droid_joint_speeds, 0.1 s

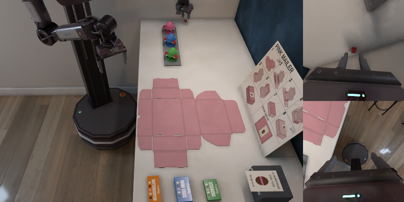R joints 3 -2 -36 109 -1 -113 37, 376 1 985, 0 0 -100, 0 -100 0, 110. L joints 102 128 -146 77 -34 -22 158, -18 721 844, -19 38 -91, -90 -44 0, 34. Torso joints 869. Base. Camera 1199 -263 1698, -57 33 -75, 50 86 -1

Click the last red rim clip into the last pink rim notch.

[0.00, 0.00, 0.00, 0.00, 0.00, 0.00, 0.00, 0.00, 0.05, 0.01, -0.10, -0.02, 0.15, 0.04, -0.10, 0.69, 0.000, 0.000, 0.000, 0.00]
